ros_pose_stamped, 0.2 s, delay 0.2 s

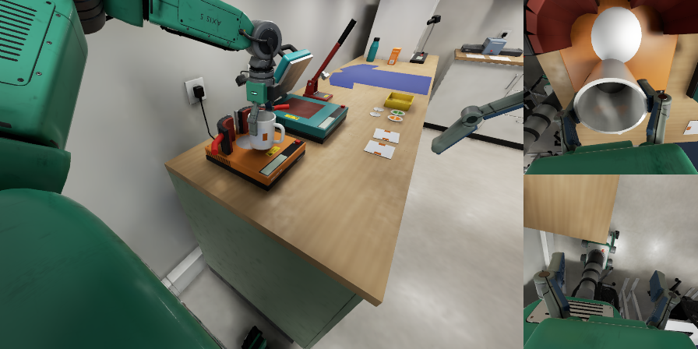R 399 -70 286, 0 0 -100, 0 -100 0, 116. L 539 372 145, 0 0 -100, 99 10 0, 82. Camera 111 53 419, 60 45 -66, 60 -80 0
right_pose: {position: {x: 0.3993, y: -0.0700, z: 0.2856}, orientation: {x: 1.000, y: 0.000, z: -0.001, w: 0.001}}
right_gripper: {position: 0.1160}
left_pose: {position: {x: 0.5394, y: 0.3721, z: 0.1451}, orientation: {x: -0.670, y: -0.742, z: 0.002, w: 0.001}}
left_gripper: {position: 0.0824}

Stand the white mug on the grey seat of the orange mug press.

right_pose: {position: {x: 0.3992, y: -0.0701, z: 0.2857}, orientation: {x: 1.000, y: 0.000, z: 0.000, w: 0.000}}
left_pose: {position: {x: 0.5541, y: 0.4345, z: 0.1387}, orientation: {x: -0.706, y: -0.708, z: 0.000, w: -0.001}}
left_gripper: {position: 0.0726}
